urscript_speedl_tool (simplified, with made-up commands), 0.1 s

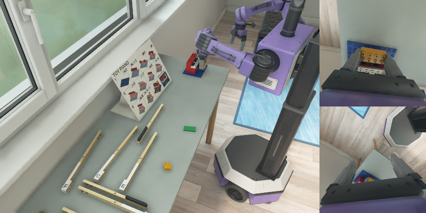R 488 862 1566, 0 100 0, 40 0 -92, 94. L 279 979 1527, 1 100 -1, -40 0 -91, 62. Base. Camera 1763, -1 66 75, 100 1 0

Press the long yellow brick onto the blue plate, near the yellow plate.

right: speedl(in_tool([0.000, 0.000, 0.000, 0.00, 0.00, 0.00]), a=5)
right: rq_move(0)
left: speedl(in_tool([-0.002, 0.001, 0.028, 0.00, 0.00, 0.00]), a=5)
left: rq_move(113)
set_base([0.000, 0.000, 0.00])
